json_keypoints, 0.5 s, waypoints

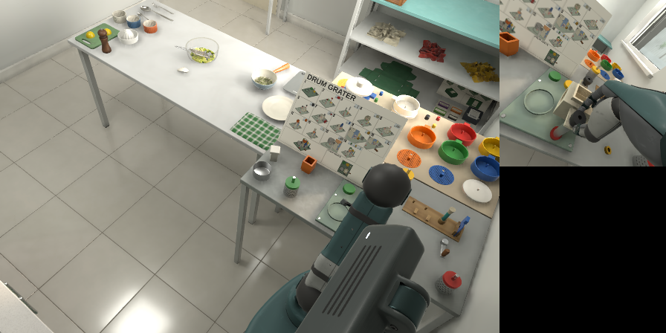R 152 -438 995, 10 0 -99, 3 -100 0, 11, tips 9 28 123, 17 64 124, 6 45 63. Base. Camera -20 417 2150, 41 -47 -78, -69 -72 7
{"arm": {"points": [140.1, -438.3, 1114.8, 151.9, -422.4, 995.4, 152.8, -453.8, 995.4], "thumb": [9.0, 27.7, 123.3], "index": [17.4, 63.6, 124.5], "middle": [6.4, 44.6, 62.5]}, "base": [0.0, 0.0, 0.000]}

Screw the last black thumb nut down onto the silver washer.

{"arm": {"points": [129.1, -436.4, 1113.5, 151.6, -428.4, 995.5, 149.8, -448.4, 995.5], "thumb": [27.0, 64.7, 106.3], "index": [21.4, 32.9, 109.3], "middle": [6.4, 44.6, 62.4]}, "base": [-0.1, 0.0, 0.000]}
